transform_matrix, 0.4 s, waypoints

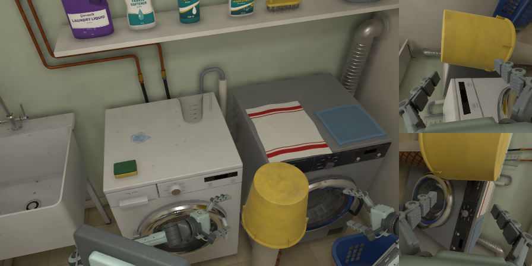R 356 -761 882, 80 33 -50, 51 6 86, 116. L 443 -347 863, 34 -89 -30, -48 12 -87, 116. Camera -186 -160 1887, 72 -11 -68, -20 -98 -5
right matrix: -0.317 0.510 0.800 0.356 0.941 0.063 0.333 -0.761 0.119 0.858 -0.500 0.882; gripper: 0.116
left matrix: -0.810 -0.477 0.341 0.443 -0.443 0.115 -0.889 -0.347 0.385 -0.871 -0.305 0.863; gripper: 0.116

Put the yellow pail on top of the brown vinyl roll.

right matrix: -0.319 0.511 0.798 0.354 0.940 0.063 0.336 -0.760 0.121 0.857 -0.500 0.883
left matrix: -0.810 -0.477 0.341 0.442 -0.442 0.115 -0.890 -0.347 0.385 -0.871 -0.304 0.864
